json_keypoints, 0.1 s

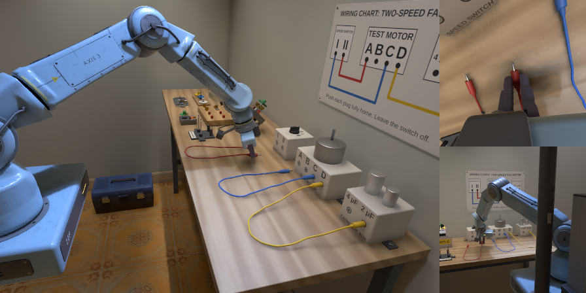R 696 233 31, 31 -8 -95, -26 -96 0, 11. Camera 365 -526 439, 25 87 -43, 97 -26 3
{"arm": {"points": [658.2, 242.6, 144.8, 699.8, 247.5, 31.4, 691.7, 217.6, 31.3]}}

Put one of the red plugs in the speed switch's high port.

{"arm": {"points": [687.8, 237.4, 161.5, 727.7, 242.6, 48.0, 725.2, 222.8, 48.0]}}
